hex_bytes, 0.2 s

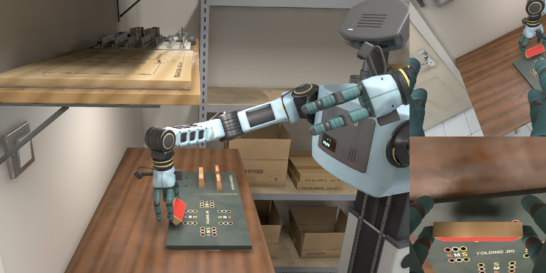R -100 567 906, 9 100 -1, 8 0 100, 88, tips 19 -52 131, 19 52 131, -19 54 130, -19 -55 130. L 201 177 581, -87 45 21, 35 26 90, 112, tips 19 66 131, 19 -66 131, -19 -66 131, -19 66 131. Base. Camera 635, 1 35 94, 100 -2 0

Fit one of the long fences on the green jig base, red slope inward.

7B98247A08089B97E73588008008008008008008007EF8048008117FB800800800800800800000800800800800800800800800800800800800800800800
